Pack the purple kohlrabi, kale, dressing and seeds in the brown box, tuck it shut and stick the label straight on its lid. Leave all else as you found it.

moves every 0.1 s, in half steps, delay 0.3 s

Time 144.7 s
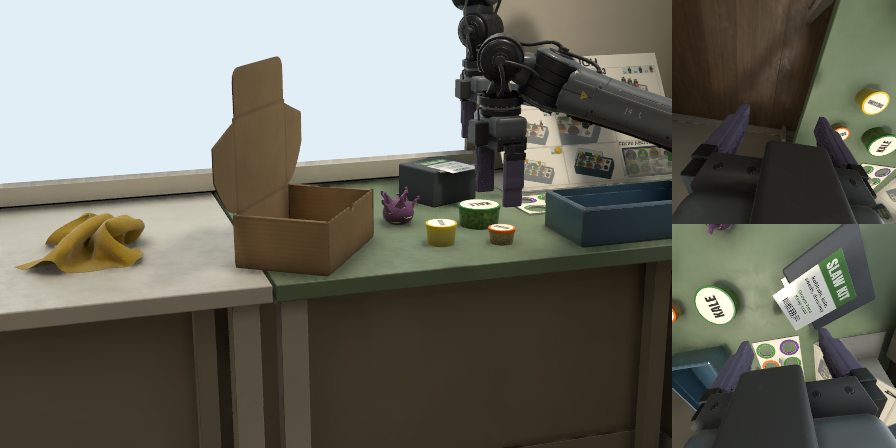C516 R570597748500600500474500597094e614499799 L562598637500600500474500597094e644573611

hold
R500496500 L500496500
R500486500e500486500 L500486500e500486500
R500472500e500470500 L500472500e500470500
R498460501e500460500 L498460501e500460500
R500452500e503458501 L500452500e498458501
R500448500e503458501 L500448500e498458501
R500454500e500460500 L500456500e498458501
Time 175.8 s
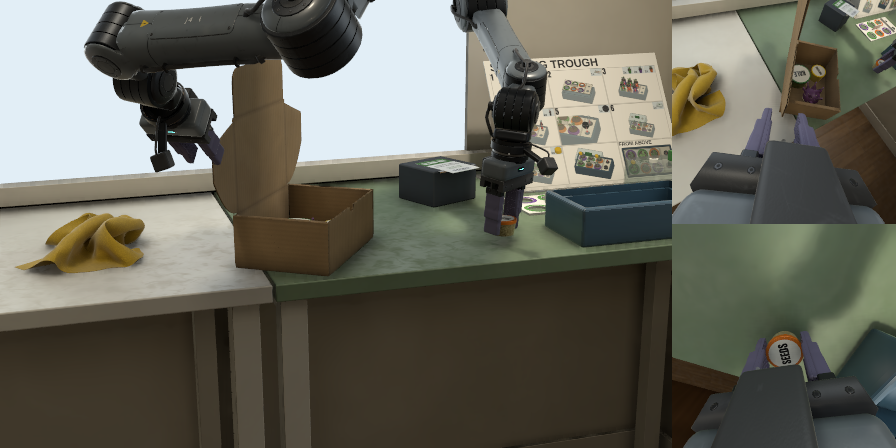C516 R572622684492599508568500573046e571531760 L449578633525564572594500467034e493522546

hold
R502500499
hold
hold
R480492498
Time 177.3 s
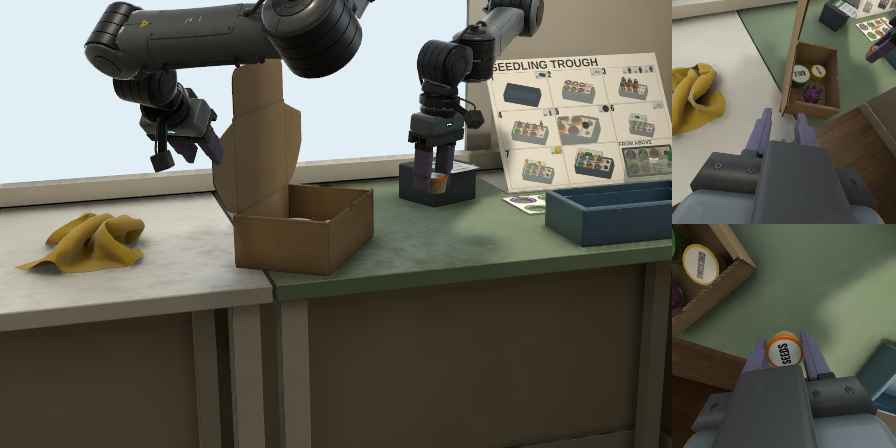C516 R538603682493599508568499573046e587533754 L449578633525564572594500467034e493522546

R391492498
R393504500
R394518502
R396528501
R400534502
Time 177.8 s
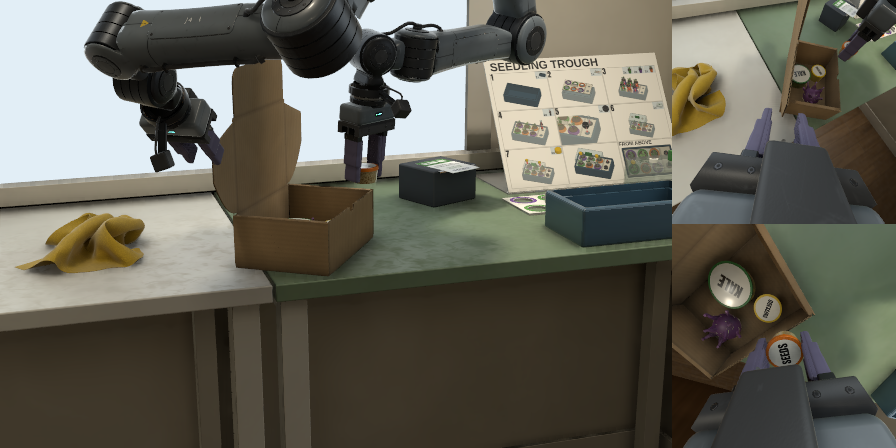C516 R508599681492599508568499573046e584543734 L449578633525564572594500467034e493522546

R419542502
R451550503
R478552503
R492544502
R498530501501500502514
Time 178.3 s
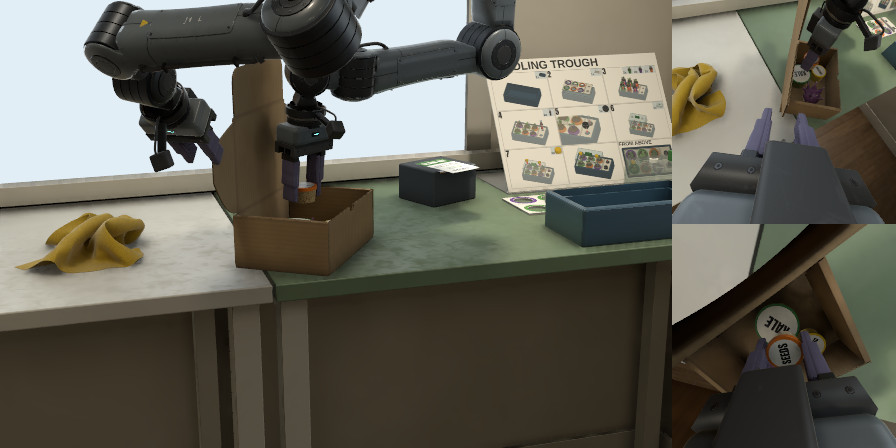C516 R482608682493599508568499573046e569548716 L449578633525564572594500467034e493522546

hold
R500502500
hold
hold
hold
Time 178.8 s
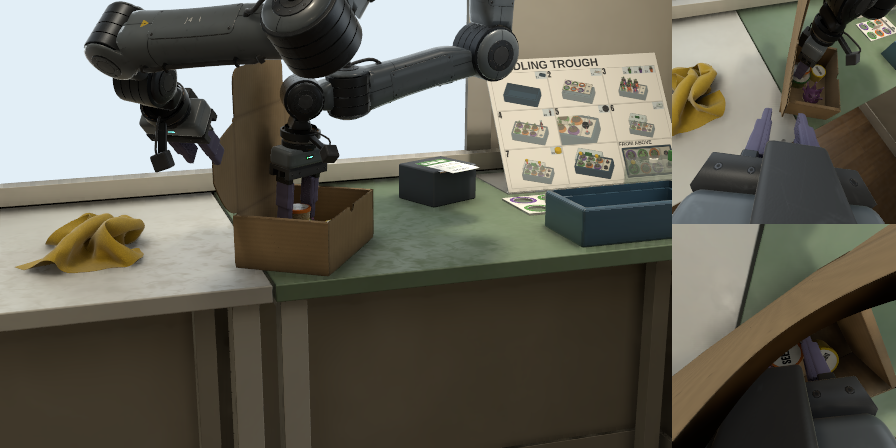C516 R481617682492599508568500573046e567548712 L449578633525564572594500467034e493522546

hold
hold
R503470497
R505440496500498500474
R511422507501494502500
R517420522502490508500
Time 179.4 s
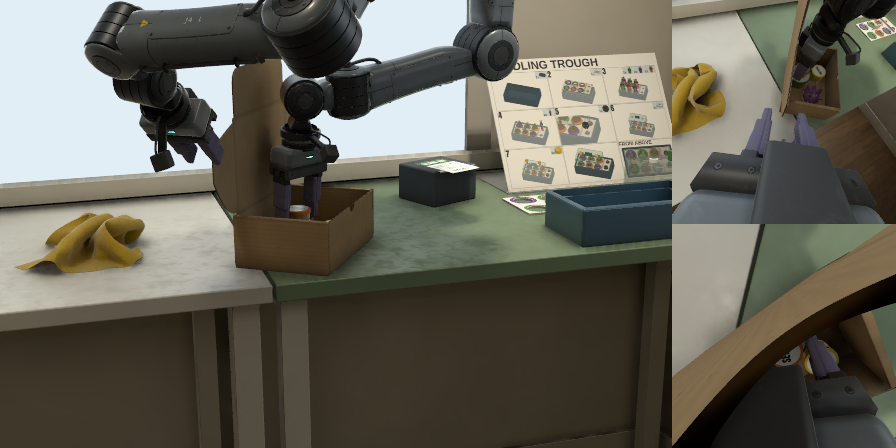C516 R481616682492599508568500573060e567548713 L449578633525564572594500467034e493522546

R521438542503476518500
R520460559506462527500
R521470567508454533500
R519468567508454533500
R518468566508454533500e605464543
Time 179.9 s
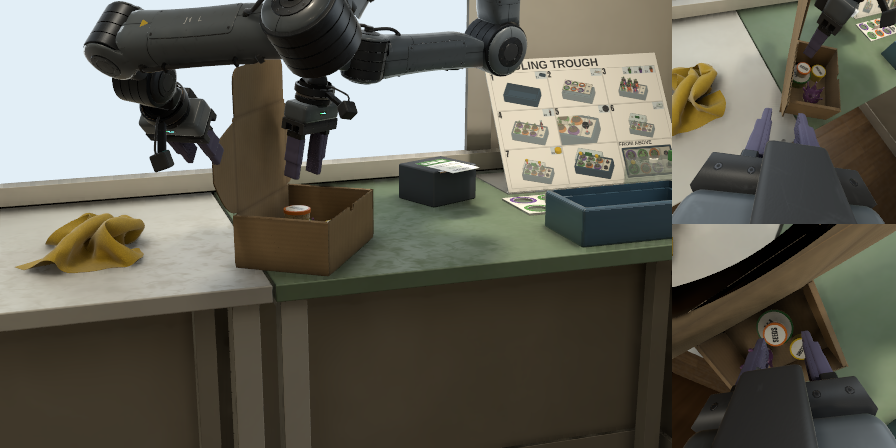C516 R484597688480598508557505582042e573547724 L449578633525564572594500467034e493522546

R516468564509454535500
R511468570506454534500
R506470572505452530500e560452546
R495470573503450522500e517448583
R485470574500448519500
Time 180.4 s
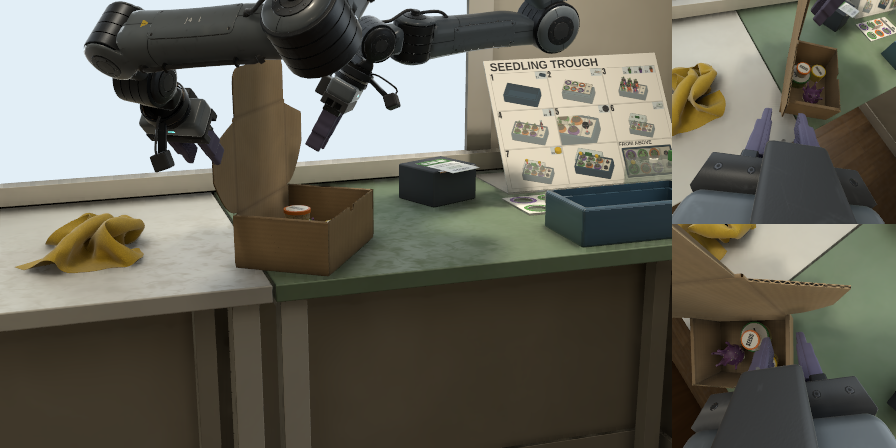C516 R489588707448586499513509599034e600538738 L449578633525564572594500467034e493522546

R485480553496446514500
R489488526495444510500
R488492514495444510500
R487492512497444509500
R489492512497444509500
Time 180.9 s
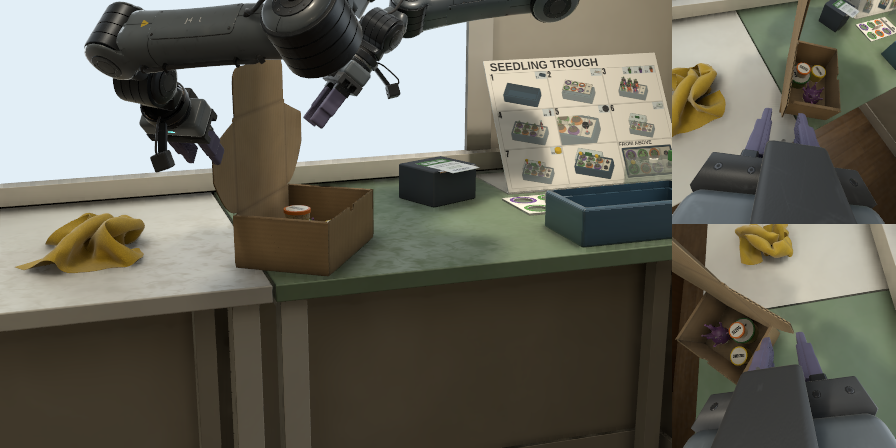C516 R488581723440574471463507593034e604524758 L449578633525564572594500467034e493522546

R489492512495444510500
R490492514495444510500
R490490514497446509500
R493492511498456507500
R494496508497468505500
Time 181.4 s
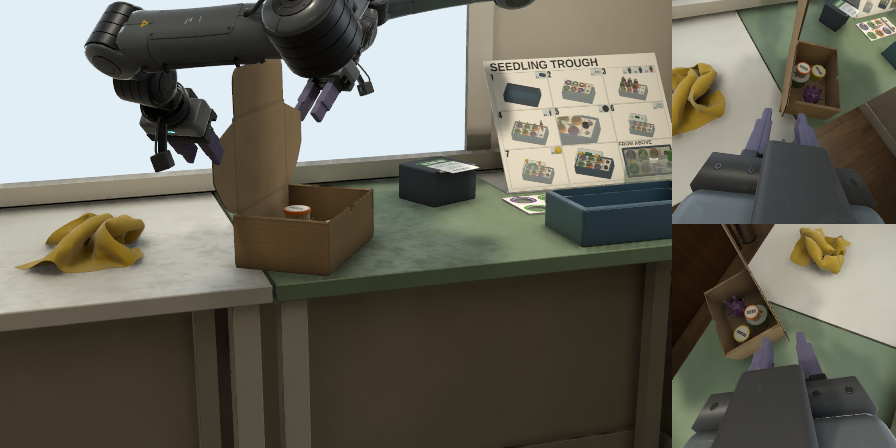C516 R485579727458568440420504560034e589519770 L449578633525564572594500467034e493522546

R497500503499484503500e469492510
hold
R502500499
R502500499500500500500
R499502498 L501502504
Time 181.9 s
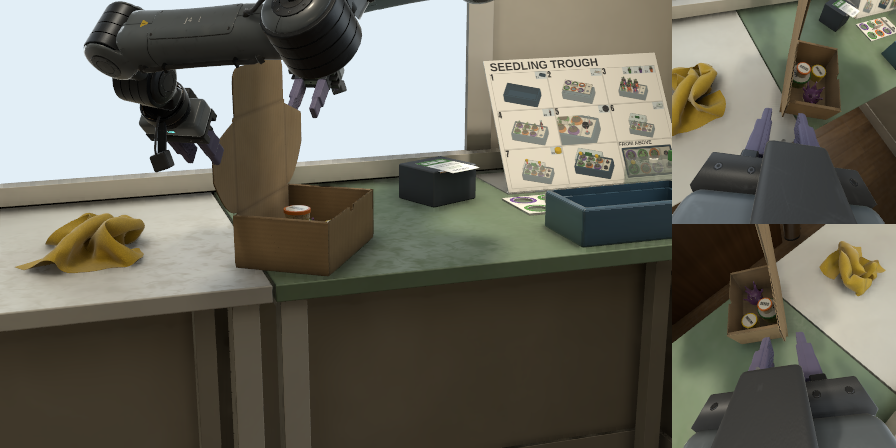C516 R483577729474564428406500534034e572516775 L449578633525564572594500467034e493522546

R496510487 L508514518e496496501
R492518475 L515528535e490492501
R490524468 L516534539e490496507
R488526468500500500482 L515532535500500500482e494508514
R491524471 L508518520
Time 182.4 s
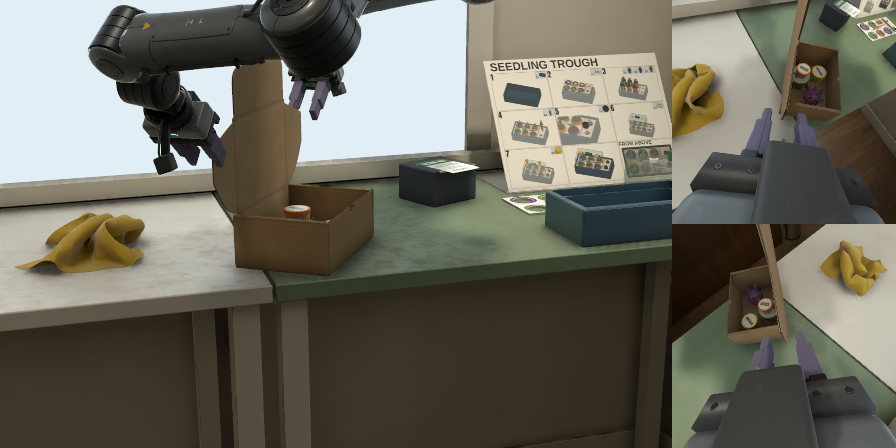C516 R483579727474564428406500534034e572517774 L450580636525564572594500467034e493522546

R493520479
R494512487 L498500501
hold
hold
R500500500500500500484 L500498500500500500484
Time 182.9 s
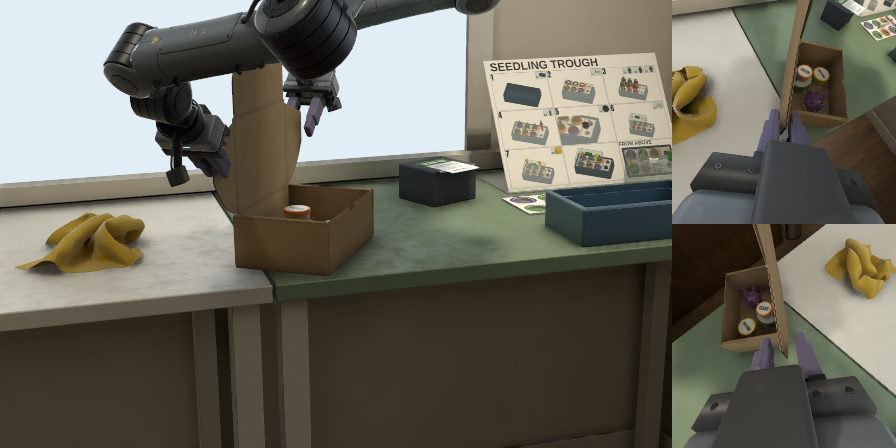C516 R480585720475564428406500533026e569521770 L453585642525564572594500467016e491523548

R500500500
L499500498
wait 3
R509500495500520500500 L510500497500480500500
R520500490500540500500 L521500493500460500500
R533502484500552500500 L536502493500448500500
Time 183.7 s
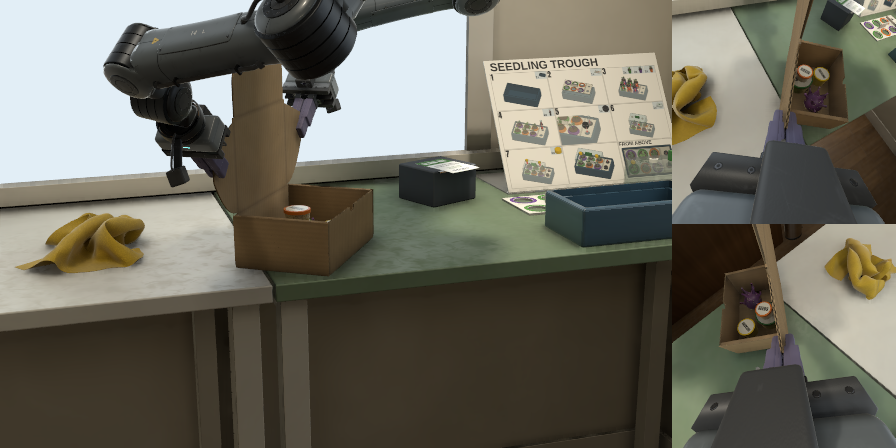C516 R480585719475564428406500533006e569522770 L453585642525564572594500467006e491523548

R526500482501558502500 L532500501500442500500
R524500476501564502500 L533500506502436499500
R522500468498568501500 L537500511503432501500
R518498465499570503500 L538498515503430501500
R514498464501570502500 L535498518503430501500
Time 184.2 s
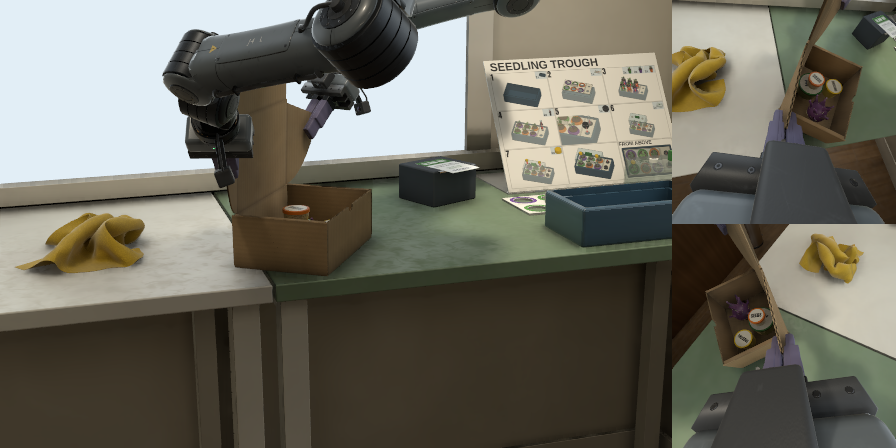C516 R485585717450565442424500565006e591522767 L458585641498565576600500502006e511525537

R511498463499570503500e576542340 L530498522501430502500
R508498464498568501500 L529498525500430500500
R504500465500566500500 L525498526502434499500
R501500468500562500500 L520500525500440500500
R499500469500554500500 L515500522500446500500
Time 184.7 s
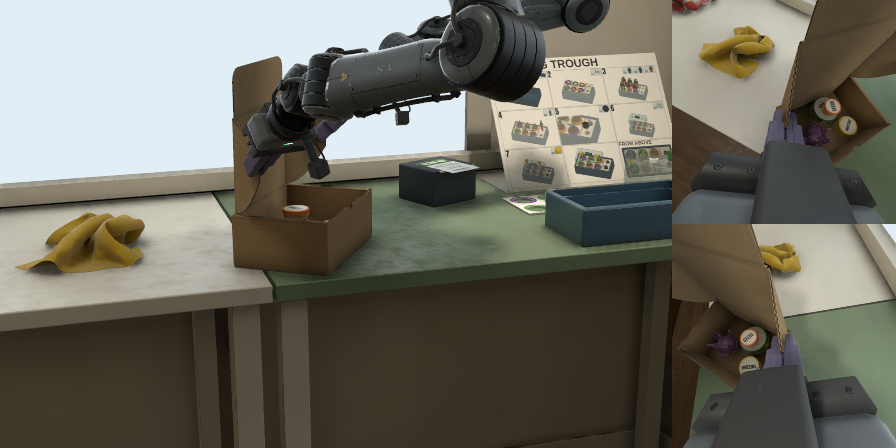C516 R489585709425564484479500598006e617530738 L466585644451564560578501563006e548532542

R498502473503546501500 L515502522501452502500
R509510481507528515500 L520510511505470515500
R522520485512510532500 L529520497510490532500
R533532485516502545500 L535530491516500543500
R531538486518500551500 L533536492517500549500
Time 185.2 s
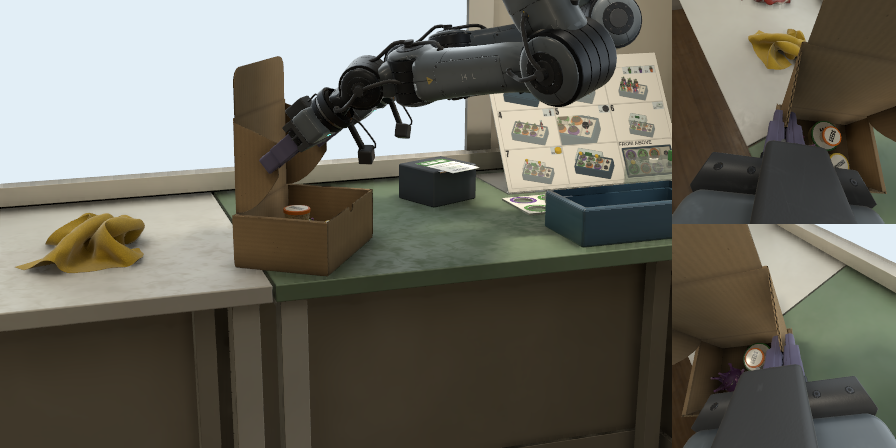C516 R490585701427563525533500595006e616535694 L472586650427563527534499594006e574537576

R528542489518498551500 L529540493519500553500
R526544490518498551500 L525544494518502551500
R518542492517500547500 L519542494516502545500
R513536494514500538500 L513534496514500538514
R507522496507500521500 L508520500509500522500
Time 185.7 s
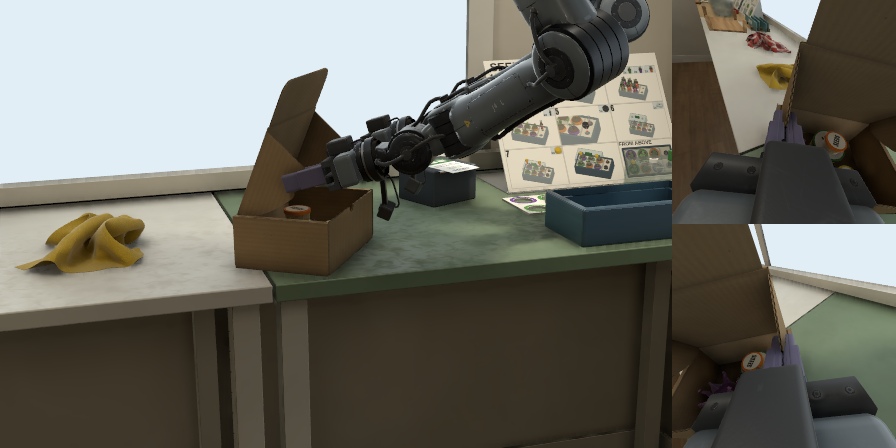C516 R497594698410525535537501593006e619534695 L479594648407524529530499596006e576535573

R503508497502500506500
hold
L506500498
L526500490
L550496485498502501500
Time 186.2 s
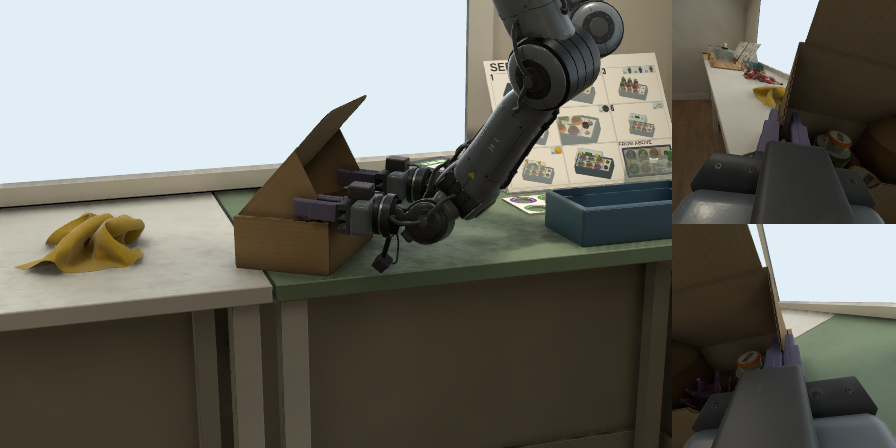C516 R500601697407494536536502593006e608539689 L483601647405494531531497595020e571540584

L561474496493518498500
L564446511487538498500
L561426521482548497500
L555418529482554495535
L554414531482556495500
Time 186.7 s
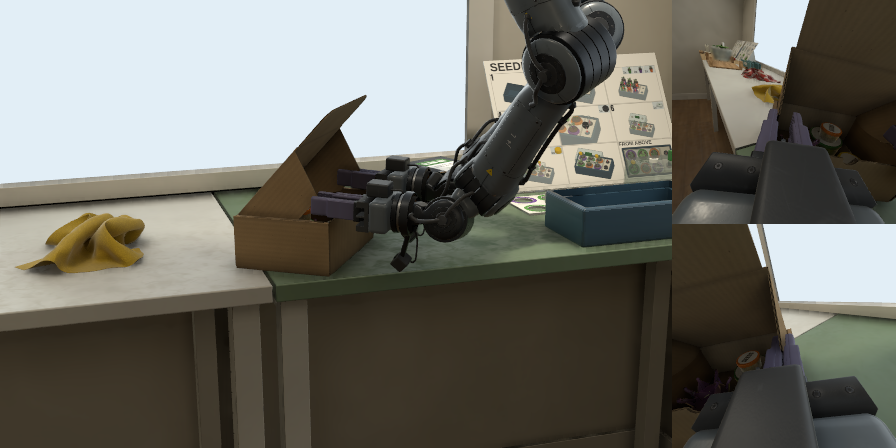C516 R500601697407495536536502593006e608539690 L492599646407496536536499593020e576536577

L555414529480556498500
L557416528480556498500
L551414528482556495500
L530416535484558495500
L505424542484558495500
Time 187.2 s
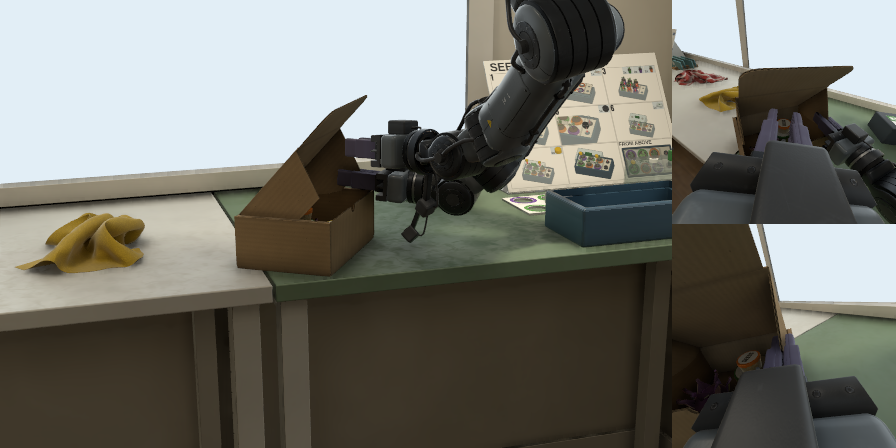C516 R500601696407495536536502593006e608539689 L508577653435510576576511564020e563524539

R498500501 L471454542470550499500
L443488539455540504500
L433504533453530504500
L435508527457524503500e391536559
L438512523459522504500
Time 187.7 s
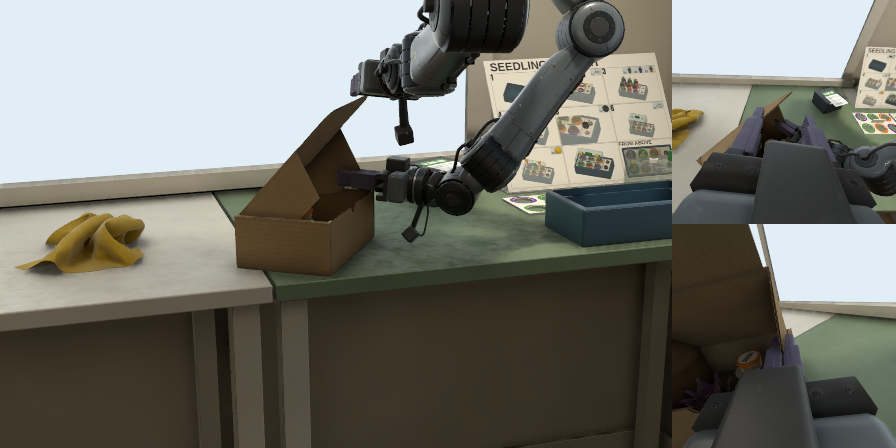C516 R500601696407495536536502593006e608539690 L513557663481530594598515515055e535517525

L438512522459522504500
L438510522459522504500
L441512520461520504500
L463524516470514503500
L489538505480508504500
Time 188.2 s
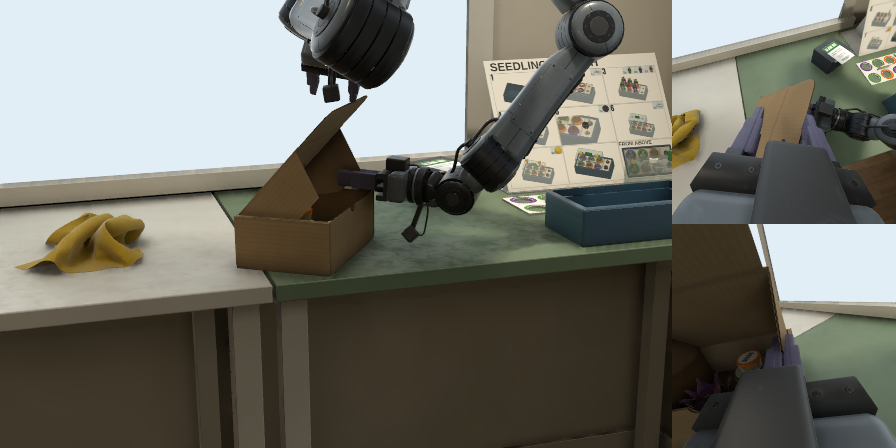C516 R500601697407495536536502593006e608538689 L497559670501565576597519483056e504525542

L508546500491502505500
L511546501
L515548500
L510546499
L501544502
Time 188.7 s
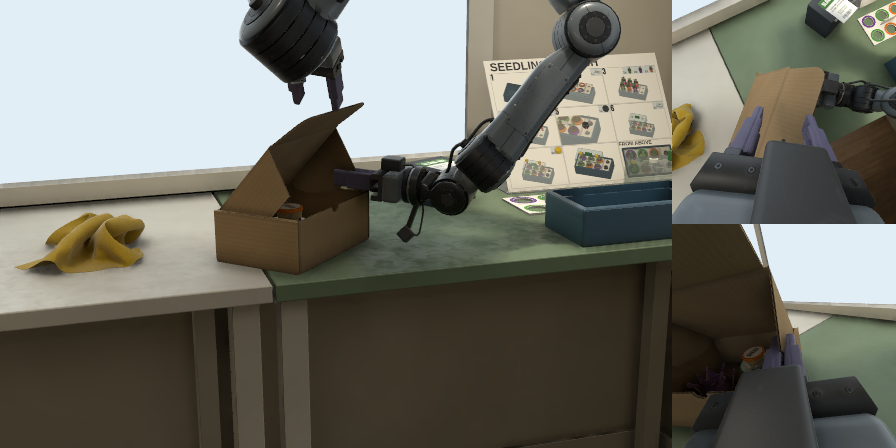C516 R499601697408495539539501592007e606539688 L492565671509581558593513466055e486526559

L495542504
L491538505
L491536505
L487534506
L485532507501500502493
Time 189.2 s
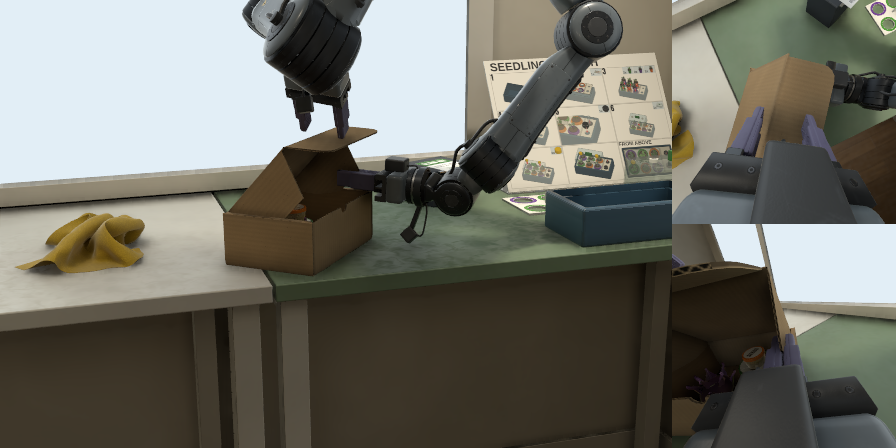C516 R500601697407495537537502593006e607539689 L494576671508581558593514467056e493529556

L487534504
R501498497498496501514 L489532504
R502496499
L502522499
R502498499498498501500
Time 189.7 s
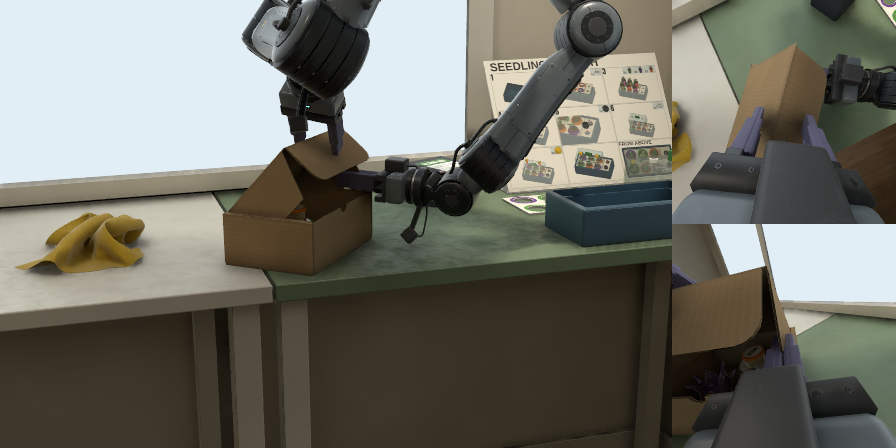C516 R500601697407495537537501593006e607538689 L491583672507580559593516466056e496530556

R504500499
R517502493
R534502489
R554500492
R563498499
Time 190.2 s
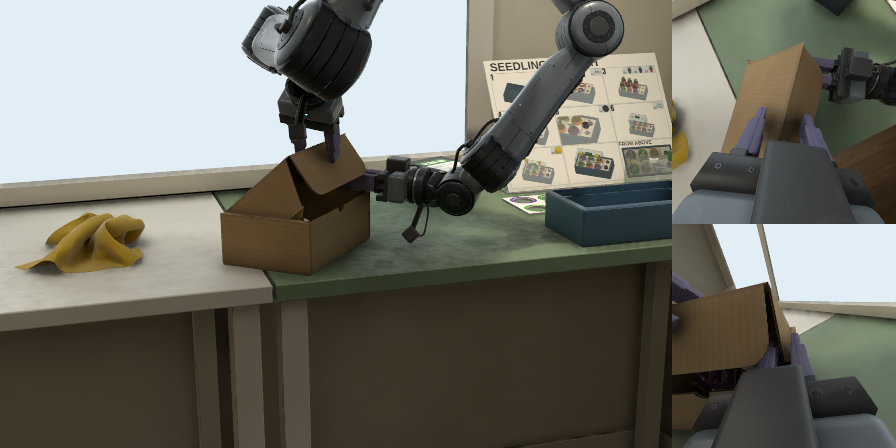C516 R501601696407495536536502593020e608538689 L491585672507581558593516466050e496531556

R561496508
R546494513
R524496509
hold
hold
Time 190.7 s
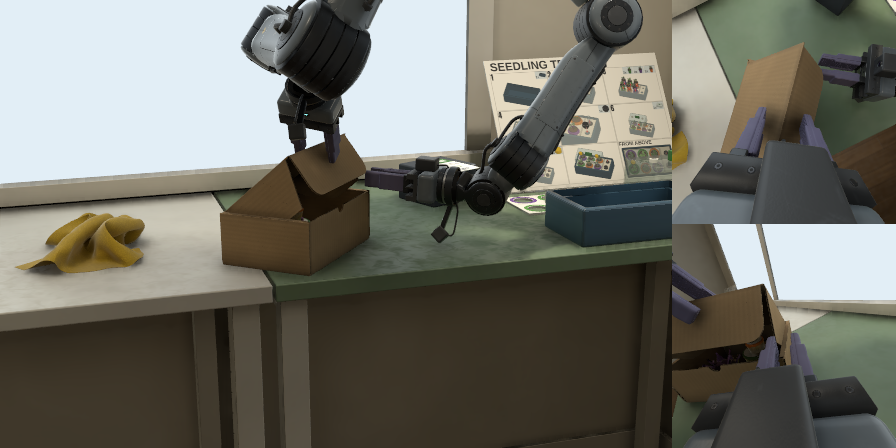C516 R515601695407495536536502593020e616534689 L491585672508581558593515466050e496530556

L497502505504498505494
L495504506506496513490
L495506504507496517490
L494506506508496518489
L495504506508496520500
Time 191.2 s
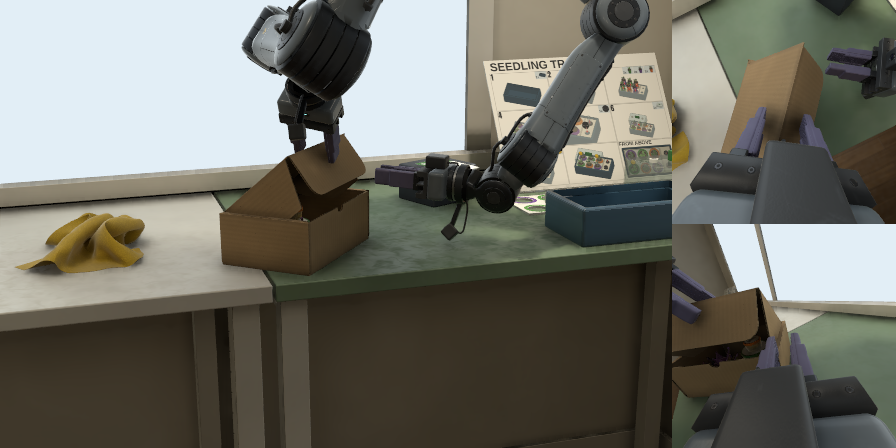C516 R518600697407495536536502593020e618533689 L491585672506581558593517467049e496531556

L495504504510496518500
L494504502505496511500
hold
hold
hold
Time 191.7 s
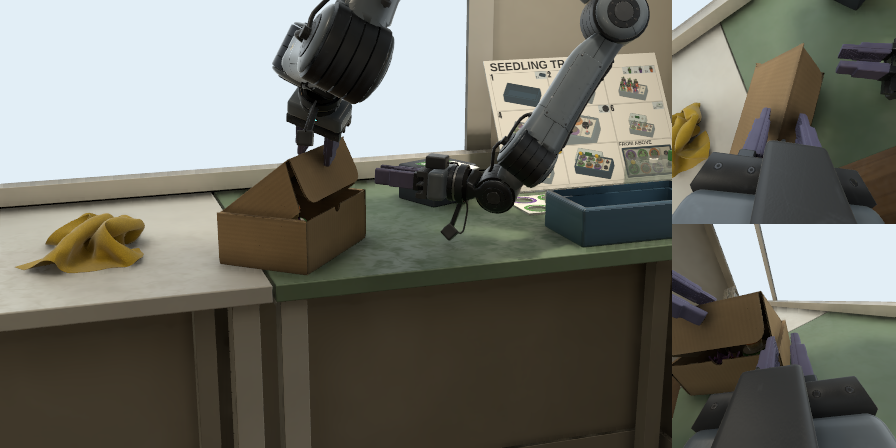C516 R518600697407495536536502593020e618533689 L490586672492577564589534471038e503531550

hold
R514492525
R519484548497498499500
R494480561487492485500
R456478560477486472500
